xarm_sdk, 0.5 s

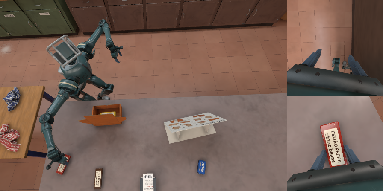R 177 -822 26, -4 -26 -97, -100 9 1, 58. L 378 244 88, 27 0 -96, 0 -100 0, 85. Base. Camera 892 -711 1414, -12 40 -91, 98 20 -4
right.set_servo_cartesian([177.2, -821.7, 25.5, 179.2, -15.1, -95.1])
right.set_gripper_position(448)
left.set_servo_cartesian([377.6, 244.2, 88.5, -179.8, -15.7, -0.3])
left.set_gripper_position(660)
base.move(0.0, 0.0, 0.0)

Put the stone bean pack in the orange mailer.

right.set_servo_cartesian([165.0, -785.6, 71.6, 178.9, -13.8, -81.1])
right.set_gripper_position(405)
left.set_servo_cartesian([377.7, 244.2, 88.4, -179.8, -15.7, -0.3])
base.move(0.0, 0.1, 0.0)
